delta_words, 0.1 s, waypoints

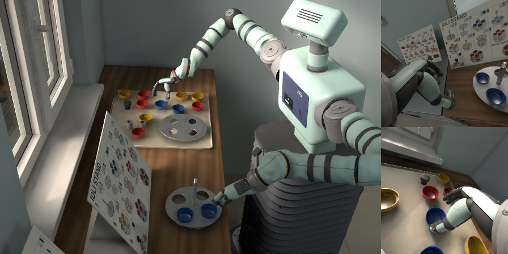R -87 1007 1635, -21 95 -23, -75 0 66, 66, tips 12 0 104, 18 79 105, 3 79 105. L 141 866 855, -20 93 31, 87 2 50, 27, tips 14 -12 90, 13 -66 91, 5 -36 62. Base. Camera 1070, 3 58 81, 100 -5 0

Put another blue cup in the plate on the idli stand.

R near 1 ccw 1 open 1t500499500i500499500m500499500 L near 1 tipaway 0 open 1t500501501i500500500m500500500 B500501500
